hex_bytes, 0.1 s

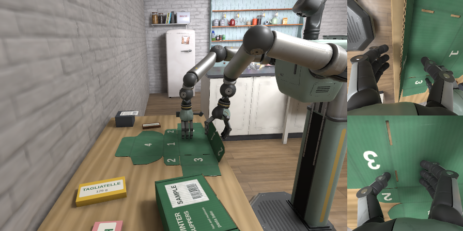R 59 520 1153, -1 100 -1, 4 -1 -100, 66, tips 0 -42 145, 23 40 146, 0 41 146, -23 41 146. L 204 473 1035, -22 97 -1, -97 -22 -4, 72, tips 0 46 145, 23 -44 147, 0 -44 147, -23 -45 147. Base. Camera 541, -1 34 94, 100 3 0

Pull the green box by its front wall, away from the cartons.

80080080080080080073A8008008008008008008007F18018008008008008008008008008007A080080080080080F800800810800800813800800800800
